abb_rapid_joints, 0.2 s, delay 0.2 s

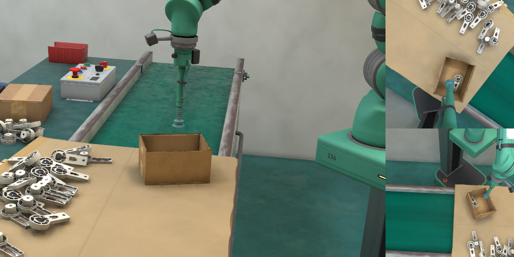R joints 39 8 32 85 -17 64 -56, 470 -330 193, 1 -1 -100, 0 -100 1, 40. Torso joints 534. Camera 1445 893 721, -61 -73 -32, -78 63 5
MoveAbsJ [38.9,8.0,32.0,84.7,-17.3,64.0,-56.1], vmax, fine, tool0;
g_MoveTo 40.0;
Set_torso [534.3];

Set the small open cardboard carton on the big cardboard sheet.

MoveAbsJ [38.8,7.3,29.4,83.9,-19.2,69.6,-57.9], vmax, fine, tool0;
